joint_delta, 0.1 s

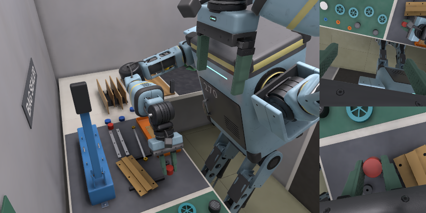R joints 94 8 -92 106 72 -70 7, 353 108 913, 0 34 -94, 100 1 0, 28. L joints 170 51 -105 100 134 -116 54, 335 290 1344, 0 0 -100, 0 -100 0, 110. Torso joints 465. Base. Camera 592 634 1529, -31 -79 -53, -93 37 -1

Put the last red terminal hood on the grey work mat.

R461490471478455528499472 L500500500500500500500500 B500500500
